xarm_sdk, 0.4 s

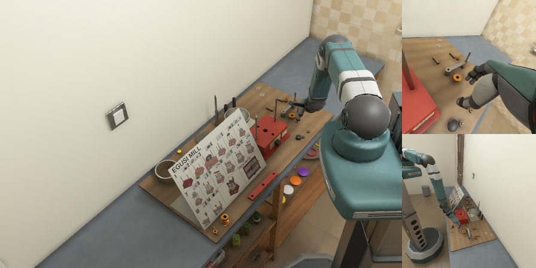R 91 -597 98, 26 -9 -96, -34 -94 0, 48, tips 15 16 124, 24 78 125, 6 78 125. Base. Camera 412 760 1378, 7 -70 -71, -100 -2 -8
arm.set_servo_cartesian([91.2, -596.5, 97.8, -179.7, -16.1, -20.1])
arm.set_gripper_position(423)
arm.move_thumb(15.3, 15.5, 124.3)
arm.move_index(23.6, 78.2, 125.2)
arm.move_middle(6.1, 78.3, 125.1)
base.move(0.0, 0.0, 0.0)

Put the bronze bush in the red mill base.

arm.set_servo_cartesian([91.1, -663.1, 92.8, -180.1, -16.3, -20.0])
arm.set_gripper_position(424)
arm.move_thumb(15.5, 15.4, 124.3)
arm.move_index(23.5, 78.7, 125.6)
arm.move_middle(6.1, 78.5, 125.1)
